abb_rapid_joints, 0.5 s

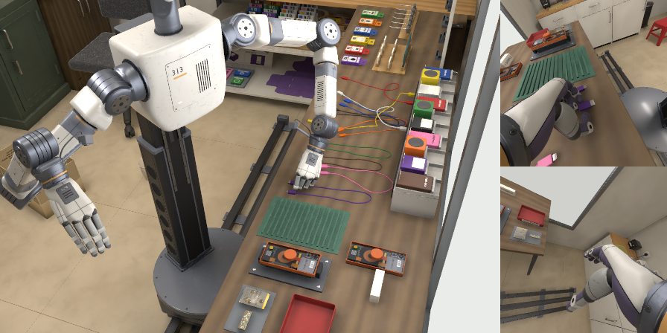R joints -14 59 57 126 75 -102 9, 360 -479 371, 0 0 -100, 100 0 0, 96, tips 15 -12 123, 21 106 124, 4 106 125, -13 107 122, -28 104 102. L joints 32 70 -82 107 106 -26 -44, 309 231 -4, -29 -19 -94, -56 83 0, 12, tips 18 -28 106, 17 -66 108, 6 -43 74, -10 -40 66, -21 -39 59. Torso joints 789. Base. Camera 1218 -695 1237, -58 47 -66, 67 74 -6
T_ROB_R: MoveAbsJ [-14.5,58.8,56.6,126.0,75.1,-101.5,9.1], vmax, fine, tool0;
T_ROB_R: g_MoveTo 96.0;
T_ROB_R: Set_thumb [15.0,-12.0,123.1];
T_ROB_R: Set_index [21.1,105.6,124.2];
T_ROB_R: Set_middle [4.0,106.3,125.3];
T_ROB_R: Set_ring [-12.5,106.7,121.6];
T_ROB_R: Set_little [-28.1,104.4,102.2];
T_ROB_L: MoveAbsJ [31.7,70.3,-82.1,107.1,105.9,-25.9,-44.1], vmax, fine, tool0;
T_ROB_L: g_MoveTo 11.9;
T_ROB_L: Set_thumb [17.6,-27.8,106.3];
T_ROB_L: Set_index [17.5,-66.0,108.1];
T_ROB_L: Set_middle [6.1,-43.4,73.9];
T_ROB_L: Set_ring [-9.6,-40.1,65.7];
T_ROB_L: Set_little [-21.2,-39.0,59.3];
Set_torso [789.3];
Set_base [0.0,0.0,0.0];

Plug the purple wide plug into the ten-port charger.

T_ROB_R: MoveAbsJ [-14.4,59.0,56.4,126.0,75.1,-101.5,9.2], vmax, fine, tool0;
T_ROB_L: MoveAbsJ [31.3,69.9,-82.0,106.6,106.2,-25.8,-44.7], vmax, fine, tool0;
T_ROB_L: g_MoveTo 5.6;
T_ROB_L: Set_thumb [16.9,-32.9,106.9];
T_ROB_L: Set_index [17.8,-62.0,108.4];
T_ROB_L: Set_middle [5.8,-43.3,74.0];
T_ROB_L: Set_ring [-9.6,-40.1,65.4];
T_ROB_L: Set_little [-20.7,-39.3,59.4];
